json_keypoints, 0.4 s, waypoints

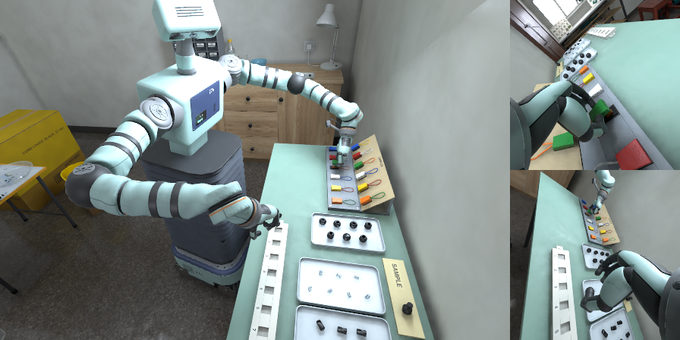R 504 -356 162, 0 0 -100, 49 87 0, 16, tips 14 20 91, 14 60 92, 6 37 63. L 594 157 37, -13 -6 -99, -27 96 -2, 8, tips 14 -24 91, 15 -52 92, 5 -38 53. Base. Camera 688 -729 688, -37 69 -62, 90 43 -6
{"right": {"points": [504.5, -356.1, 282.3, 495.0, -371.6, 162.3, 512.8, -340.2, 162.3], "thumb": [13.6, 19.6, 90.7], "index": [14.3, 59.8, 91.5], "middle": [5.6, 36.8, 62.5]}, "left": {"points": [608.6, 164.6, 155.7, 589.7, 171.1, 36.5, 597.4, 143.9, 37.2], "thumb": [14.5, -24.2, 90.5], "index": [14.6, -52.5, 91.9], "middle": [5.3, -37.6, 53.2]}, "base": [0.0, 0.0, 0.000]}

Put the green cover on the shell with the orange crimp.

{"right": {"points": [504.9, -356.2, 282.3, 495.1, -371.7, 162.3, 512.8, -340.4, 162.2], "thumb": [13.6, 19.4, 90.8], "index": [14.4, 59.4, 91.4], "middle": [5.6, 36.8, 62.7]}, "left": {"points": [603.7, 165.5, 142.0, 588.3, 166.6, 22.6, 593.8, 147.4, 23.4], "thumb": [15.1, -34.2, 85.3], "index": [17.1, -41.5, 86.1], "middle": [5.3, -37.6, 53.1]}, "base": [0.2, 0.5, -0.001]}
